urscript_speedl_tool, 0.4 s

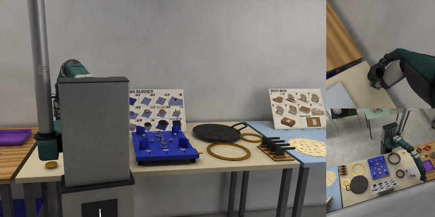R -680 543 1803, 0 100 0, -50 0 87, 48, tips 15 13 125, 24 75 125, 7 76 125. Base. Camera 1464, 1 26 97, 100 -3 0

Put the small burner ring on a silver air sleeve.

speedl(in_tool([-0.122, -0.148, -0.084, 0.00, 0.00, 0.17]), a=5)
rq_move(167)
set_thumb([0.000, 0.000, 0.000])
set_index([0.000, 0.000, 0.000])
set_middle([0.000, 0.000, 0.000])
set_base([0.000, 0.000, 0.000])
